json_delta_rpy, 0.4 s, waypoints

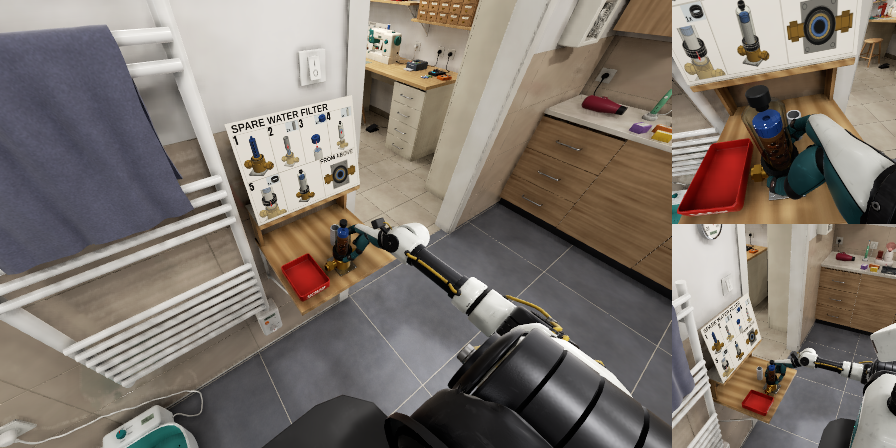R 489 -376 67, 25 66 -71, 94 -35 0, 54, tips 15 12 124, 24 80 125, 7 81 125, -10 42 56, -22 41 51. Base. Head -35 43. Camera 68 -52 684, 59 -41 -69, -57 -82 1

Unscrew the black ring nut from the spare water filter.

{"arm": {"position": {"x": 1.6, "y": -1.5, "z": 0.3}, "rotation": {"roll": -0.1, "pitch": 0.4, "yaw": 28.6}, "grip": 0.41, "thumb": {"thumb_x": -0.5, "thumb_y": 14.1, "thumb_z": -0.8}, "index": {"index_x": -1.4, "index_y": -8.5, "index_z": -1.0}, "middle": {"middle_x": -0.7, "middle_y": -8.5, "middle_z": -2.2}, "ring": {"ring_x": -0.1, "ring_y": -0.2, "ring_z": 0.2}, "little": {"little_x": 0.3, "little_y": 0.0, "little_z": 0.0}}, "base": {"forward": 0.0, "left": 0.2, "turn_left": 0.0}}
